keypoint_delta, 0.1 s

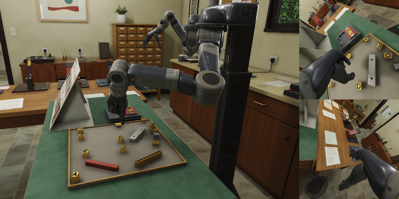R 20 134 1556, 0 100 0, -96 0 29, 96, tips 15 -12 123, 21 106 124, 4 106 125, -13 107 122, -28 104 102. L -108 368 819, 4 99 -12, 26 -12 -96, 17, tips 15 -24 124, 15 -69 125, 6 -44 74, -10 -41 66, -21 -39 59. Base. Camera 446, 1 32 95, 100 -2 0

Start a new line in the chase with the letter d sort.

R500500500t500500500 L506508446480505514503498526t500500500i500499500m500500500r500500500l500500500 B500500500
